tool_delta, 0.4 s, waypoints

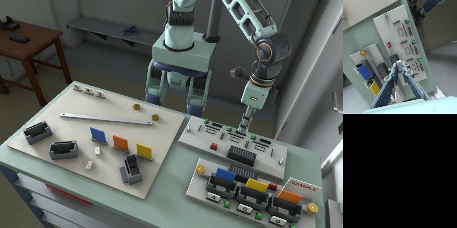R 266 586 558, 0 100 0, 50 0 87, 13. Base. Camera 1616, 3 70 72, 100 -5 0

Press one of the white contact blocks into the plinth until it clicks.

R433548540499499489487 B500500500
